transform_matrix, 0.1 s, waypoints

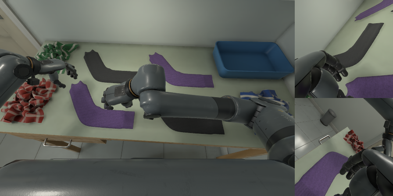R 350 110 904, 20 9 -98, -3 100 8, 44, tips 17 17 124, 26 77 125, 6 77 125, -15 77 121. L 481 354 891, -1 -1 -100, -87 50 0, 43, tips 17 -17 124, 26 -77 124, 6 -77 124, -15 -77 121. Base. Head 0 60. Camera 116 0 1371, 50 0 -87, 0 -100 0
right matrix: -0.980 -0.034 0.196 0.350 -0.017 0.996 0.087 0.110 -0.198 0.082 -0.977 0.904; gripper: 0.044; thumb: 0.017 0.017 0.124; index: 0.026 0.077 0.125; middle: 0.006 0.077 0.125; ring: -0.015 0.077 0.121
left matrix: -0.501 -0.866 -0.005 0.481 -0.866 0.501 -0.007 0.354 0.008 0.001 -1.000 0.891; gripper: 0.043; thumb: 0.017 -0.017 0.124; index: 0.026 -0.077 0.124; middle: 0.006 -0.077 0.124; ring: -0.015 -0.077 0.121
base: 0.000 0.000 0.000
head: 0.000 1.051

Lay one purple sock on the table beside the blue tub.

right matrix: -1.000 0.024 0.012 0.322 0.024 1.000 0.002 0.099 -0.012 0.002 -1.000 0.895; thumb: 0.016 0.017 0.124; middle: 0.006 0.078 0.125; ring: -0.016 0.077 0.121
left gripper: 0.044; index: 0.026 -0.077 0.125; middle: 0.006 -0.077 0.125; ring: -0.016 -0.077 0.121
head: -0.003 1.038
